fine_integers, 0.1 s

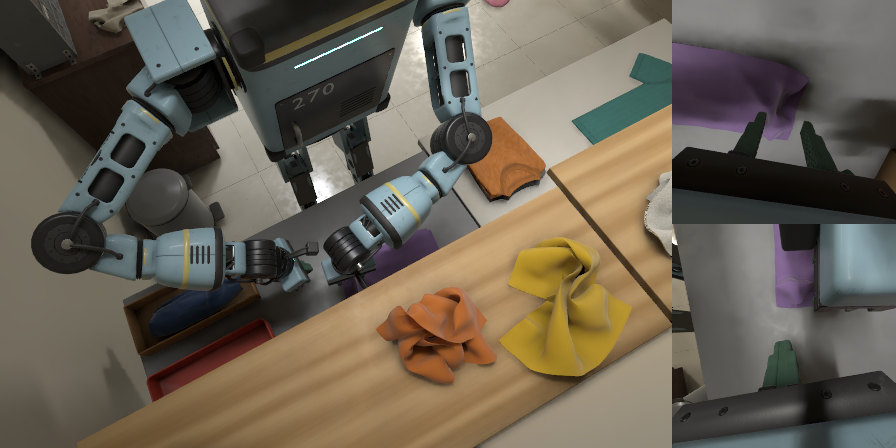R 313 -217 92, 1 37 -93, 100 2 2, 0. L 377 -134 72, 0 1 -100, -18 -98 -1, 46. Base. Camera 610 -234 1045, -35 13 -93, 47 88 -6
31268,-21718,9156,-19909,-20454,-4026,0,37679,-13359,7192,-31205,2886,-13,4598,0,0,0

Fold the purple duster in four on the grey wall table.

31277,-21724,9162,-19913,-20454,-4025,0,37633,-13306,7531,-31189,2884,23,4598,11,0,0
